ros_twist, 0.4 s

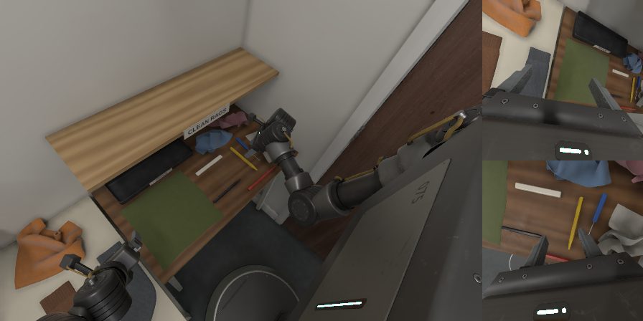R 508 -333 136, 35 15 -93, 41 -91 0, 59. L 494 233 198, 58 -21 -79, 0 -97 26, 110. Camera 224 172 868, 30 -49 -82, -73 -67 13

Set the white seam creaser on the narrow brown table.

right_twist: {linear: {x: -0.001, y: 0.000, z: -0.098}, angular: {x: 0.00, y: 0.00, z: 0.00}}
right_gripper: {position: 0.059}
left_twist: {linear: {x: 0.000, y: 0.000, z: -0.097}, angular: {x: 0.00, y: 0.00, z: 0.00}}
left_gripper: {position: 0.110}
